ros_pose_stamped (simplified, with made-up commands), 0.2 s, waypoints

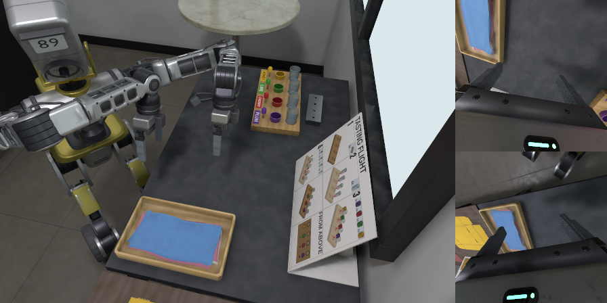R 289 107 952, 17 -20 -97, -62 74 -26, 110. L 400 294 953, 17 -19 -97, -62 74 -26, 110. Base. Camera 968 -123 1665, -54 42 -73, 60 80 1
right_pose: {position: {x: 0.2892, y: 0.1072, z: 0.9524}, orientation: {x: -0.341, y: 0.931, z: -0.124, w: 0.045}}
right_gripper: {position: 0.1100}
left_pose: {position: {x: 0.3999, y: 0.2938, z: 0.9531}, orientation: {x: -0.338, y: 0.932, z: -0.120, w: 0.047}}
left_gripper: {position: 0.1100}
base: {forward: 0.0000, left: 0.0000, turn_left: 0.000}

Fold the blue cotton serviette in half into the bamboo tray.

finished: true
